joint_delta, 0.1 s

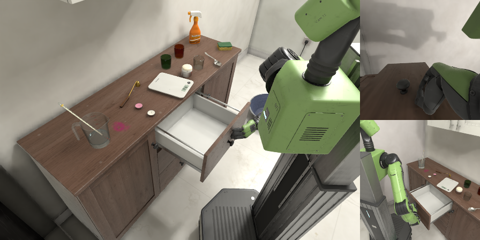R joints -58 30 80 65 -37, 129 -306 702, 89 -12 -45, 33 85 42, 0, tips 18 38 106, 19 56 108, 7 43 74, -10 40 66. Torso joints 663. Camera 395 497 1625, 0 -70 -71, -100 -2 2

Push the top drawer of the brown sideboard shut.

R507540515462521501t500499500i500500500m500500501r500500500
